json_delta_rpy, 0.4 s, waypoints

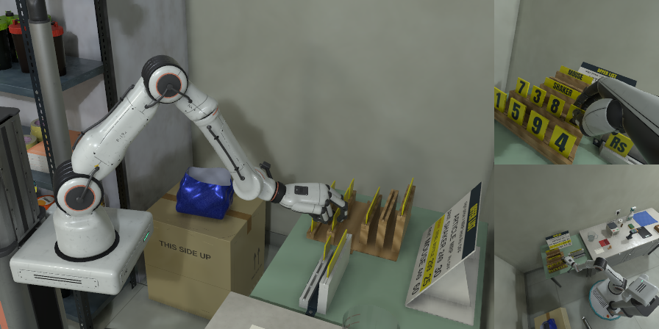R 703 326 929, 45 31 -84, 89 -6 45, 4, tips 27 83 165, 30 113 178, 6 102 178, -14 54 83, -30 54 77. Base. Camera 678 -1061 1849, -15 87 -48, 99 17 1

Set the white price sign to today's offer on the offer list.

{"arm": {"position": {"x": 0.0, "y": 0.1, "z": 0.1}, "grip": 0.00, "thumb": {"thumb_x": 0.1, "thumb_y": 0.4, "thumb_z": -0.3}, "index": {"index_x": 1.3, "index_y": -12.3, "index_z": 0.4}, "middle": {"middle_x": -1.3, "middle_y": -9.4, "middle_z": 1.9}, "ring": {"ring_x": -0.1, "ring_y": -0.5, "ring_z": 0.5}, "little": {"little_x": 0.7, "little_y": -0.2, "little_z": 0.1}}, "base": {"forward": 0.2, "left": 0.0, "turn_left": 0.0}}
